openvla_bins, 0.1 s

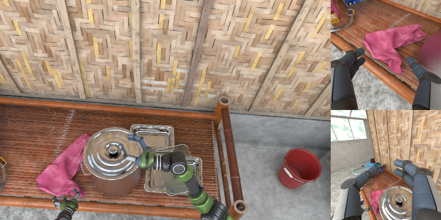R -165 138 1242, -77 -56 29, 62 -60 51, 35, tips 0 -27 146, 12 26 147, -12 26 146. L -552 469 1621, -46 -28 85, 87 -36 35, 93, tips 0 56 146, 12 -55 147, -12 -55 147. Camera 1783, 7 -59 -80

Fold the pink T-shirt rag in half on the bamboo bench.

128 128 128 128 128 128 70 128 128 128 128 128 128 128 128 128 128 128 130 126 127 126 174 128 128 128 128 128 128 128 128 128
